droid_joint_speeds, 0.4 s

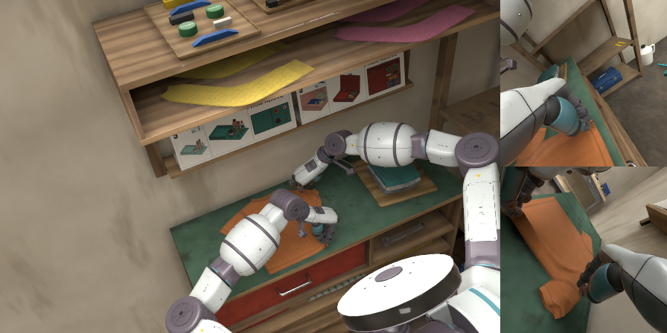R joints 149 43 -123 84 -44 39 103, 901 -188 914, 40 -2 -91, 5 100 0, 0, tips 20 53 152, 31 66 155, 5 64 154. L joints 112 25 -71 102 90 -68 -21, 676 -137 883, 5 -2 -100, 5 100 -2, 0, tips 21 -48 154, 30 -64 155, 6 -60 154. Torso joints 286. Base. Camera -249 397 2185, 71 -24 -66, -43 -89 -14

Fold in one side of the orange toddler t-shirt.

[0.00, 0.03, -0.01, 0.00, -0.05, 0.00, 0.27, 0.62, 0.001, -0.069, 0.002, 0.000, 0.063, 0.001, 0.000, 0.061, 0.001, 0.00, 0.00, 0.00, 0.00, 0.00, 0.00, 0.00, 1.00, 0.000, 0.000, 0.000, 0.000, 0.000, 0.000, 0.000, 0.000, 0.000, -0.001, 0.000, 0.000, 0.000]
